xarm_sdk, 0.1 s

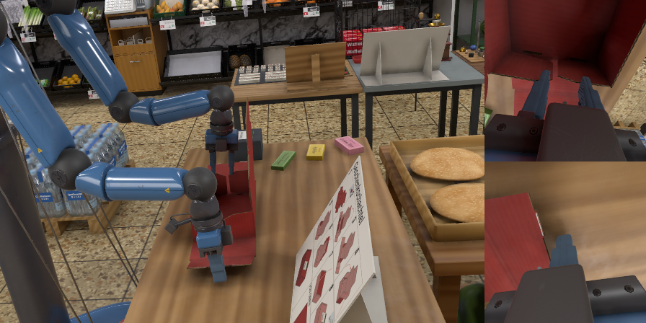R 543 -346 824, 9 -13 -99, 2 -99 13, 0. L 515 95 886, -10 0 -100, -99 -4 10, 43. Base. Camera 722 -1316 1538, -9 91 -41, 99 6 -10
right.set_servo_cartesian([543.2, -345.6, 824.2, 172.3, -5.1, 2.1])
right.set_gripper_position(0)
left.set_servo_cartesian([515.5, 95.1, 885.6, 174.4, 0.1, -87.6])
left.set_gripper_position(387)
base.move(0.0, 0.0, 0.0)

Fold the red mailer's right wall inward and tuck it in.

right.set_servo_cartesian([541.0, -330.9, 829.8, 172.9, -5.2, 2.0])
right.set_gripper_position(3)
left.set_servo_cartesian([516.6, 95.2, 877.6, 174.2, 0.0, -87.6])
left.set_gripper_position(398)
